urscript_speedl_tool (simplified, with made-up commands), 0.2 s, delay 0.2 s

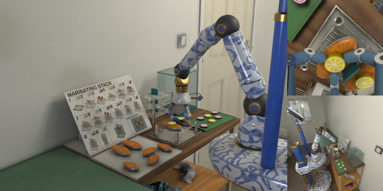R 178 630 1565, 1 100 0, -55 1 -83, 37, tips 0 -27 132, 23 12 132, -24 12 132. Base. Camera 704, 0 30 95, 100 1 0

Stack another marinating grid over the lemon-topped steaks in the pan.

speedl(in_tool([0.000, 0.000, 0.000, 0.00, 0.00, 0.00]), a=5)
rq_move(173)
set_thumb([0.000, 0.000, 0.000])
set_index([0.000, 0.000, 0.000])
set_middle([0.000, 0.000, 0.000])
set_base([0.000, 0.000, 0.00])
